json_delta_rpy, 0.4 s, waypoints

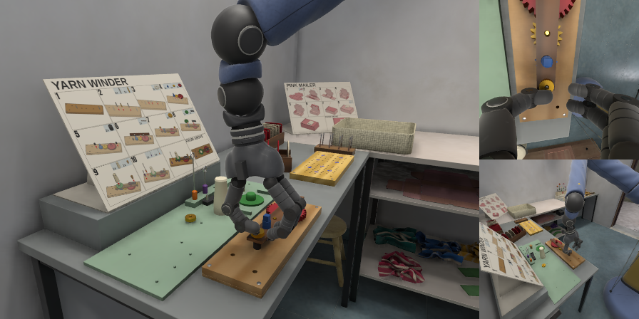R 486 -522 64, -20 2 -98, -97 11 20, 23, tips 0 -22 158, 15 24 160, -15 24 160. Base. Camera 320 -13 373, 38 -88 -29, -92 -39 0

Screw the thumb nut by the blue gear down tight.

{"arm": {"position": {"x": 7.2, "y": -14.8, "z": 4.3}, "rotation": {"roll": -0.3, "pitch": -2.0, "yaw": 4.8}, "grip": 0.19, "thumb": {"thumb_x": 0.0, "thumb_y": -6.5, "thumb_z": 3.2}, "index": {"index_x": 0.0, "index_y": 0.1, "index_z": -0.1}, "middle": {"middle_x": 0.0, "middle_y": 0.1, "middle_z": -0.1}}, "base": {"forward": 0.0, "left": 0.1, "turn_left": 0.0}}
